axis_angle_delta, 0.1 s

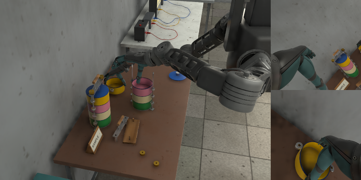R 694 -360 62, -1 -1 -100, 99 -13 0, 96, tips 17 -20 119, 21 113 119, 4 112 122, -13 109 121. L 550 158 475, 41 -8 -91, -82 40 -41, 96, tips 15 12 123, 21 -106 124, 4 -106 125, -13 -107 122. Base. Camera 430 1193 1125, 7 -81 -58, -100 -8 -1

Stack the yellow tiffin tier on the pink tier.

right position: 0.1 0.0 4.0; rotation: 0.01 -0.99 0.14 0.1; thumb: -0.3 3.6 0.5; index: -0.1 -2.4 0.6; middle: 0.0 -1.6 0.3; ring: 0.1 -0.6 0.2
left position: 0.1 0.0 0.0; thumb: 0.0 0.0 0.0
base: 0.0 0.0 0.0
